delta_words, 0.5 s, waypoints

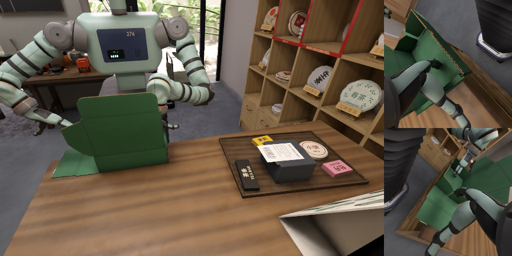R -451 387 530, -7 100 -3, 100 7 4, 81, tips 13 -31 89, 18 110 90, 4 111 90. L -109 443 594, 49 87 -2, 83 -45 33, 81, tips 13 31 89, 18 -110 89, 4 -111 90. Base. Camera 1336, 0 55 83, 100 0 0

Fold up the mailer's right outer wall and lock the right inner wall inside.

R left 68 down 73 away 22 cw 10 tipright 17t500500500i500500500 L right 1 down 7 near 1 tipaway 1 ccw 1 tipright 2t500500500i500497498m500500501 B500500500
